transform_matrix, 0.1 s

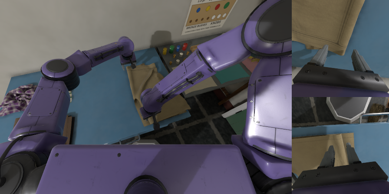R 298 -23 852, 0 0 -100, -42 91 0, 36. L 669 120 857, 20 6 -98, -29 96 0, 71. Base. Head 0 62. Camera 115 0 1432, 47 0 -88, 0 -100 0
right matrix: -0.906 -0.423 -0.001 0.298 -0.423 0.906 -0.001 -0.023 0.002 -0.001 -1.000 0.852; gripper: 0.036
left matrix: -0.937 -0.285 0.204 0.669 -0.279 0.958 0.059 0.120 -0.212 -0.002 -0.977 0.857; gripper: 0.071
base: 0.000 0.000 0.000
head: 0.000 1.081

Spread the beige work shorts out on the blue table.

right matrix: -0.906 -0.422 0.000 0.298 -0.422 0.906 -0.001 -0.023 0.000 -0.001 -1.000 0.832
left matrix: -0.937 -0.284 0.205 0.669 -0.278 0.959 0.058 0.120 -0.213 -0.003 -0.977 0.840
